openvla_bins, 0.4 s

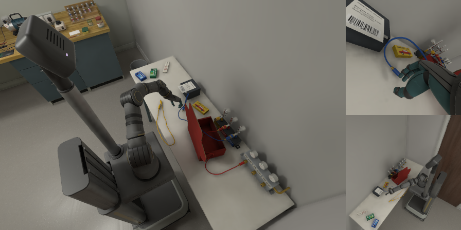R 26 -67 1265, 5 58 81, 97 17 -18, 25, tips 12 21 104, 20 58 105, 5 58 105. Base. Camera 1042, -6 -58 -82

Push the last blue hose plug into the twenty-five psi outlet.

129 129 129 129 129 129 80 128 128 128 128 128 128 128 128 128 128 128 128
